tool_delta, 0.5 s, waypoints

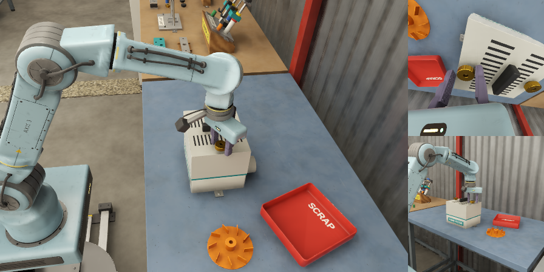R 48 550 578, 0 100 1, -64 -1 77, 39. Base. Camera 715, 2 68 73, 100 -3 0

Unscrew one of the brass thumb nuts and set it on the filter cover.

R484492501500501622500 B500500500
